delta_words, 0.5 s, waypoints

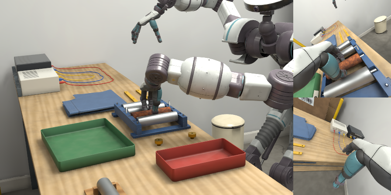R -11 339 2268, 0 100 0, -100 0 10, 119, tips 21 -14 152, 30 130 154, 6 130 155. L -4 519 1538, -4 99 10, 36 11 -93, 34, tips 21 -31 153, 34 -85 154, 9 -85 154. Base. Camera 575, -1 29 96, 100 4 0

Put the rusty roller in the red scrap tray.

R left 1t500500500 L left 1 up 19 away 1 tipaway 0 close 15t503475492i499512497m499512496 B500500500
